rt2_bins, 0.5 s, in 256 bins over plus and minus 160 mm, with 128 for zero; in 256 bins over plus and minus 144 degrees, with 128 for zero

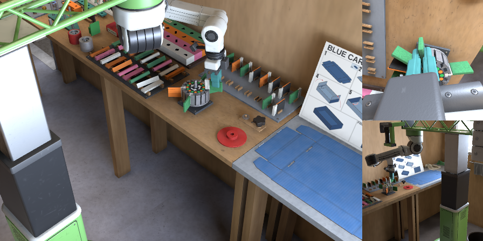R 672 1 120, 8 -3 -100, -93 -35 -6, 7. Base. Camera -414 -911 1161, 53 54 -65, 70 -71 -1

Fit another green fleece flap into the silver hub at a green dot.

0 124 130 122 128 128 128 255 128 128 128
